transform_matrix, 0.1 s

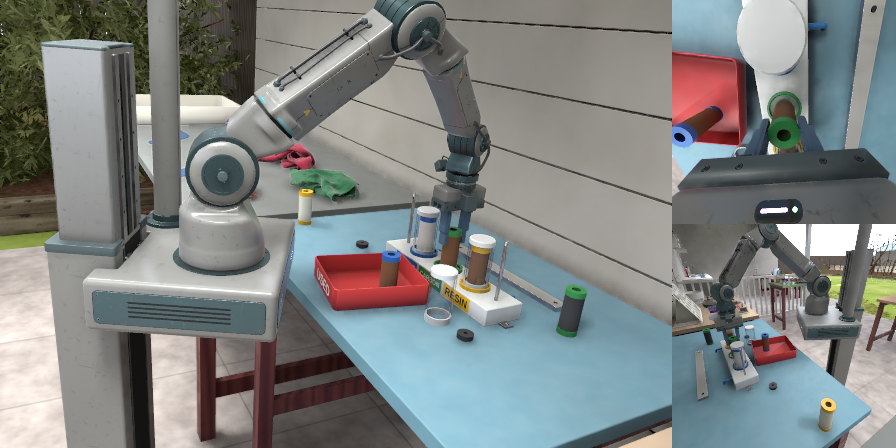R 518 284 114, -1 0 -100, 89 46 0, 39. Base. Camera 240 -913 557, 1 94 -34, 100 1 7
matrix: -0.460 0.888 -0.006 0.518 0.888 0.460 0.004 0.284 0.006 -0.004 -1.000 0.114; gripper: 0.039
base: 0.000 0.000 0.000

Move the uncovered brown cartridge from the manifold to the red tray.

matrix: -0.459 0.888 -0.010 0.519 0.888 0.459 0.002 0.284 0.006 -0.008 -1.000 0.128; gripper: 0.029
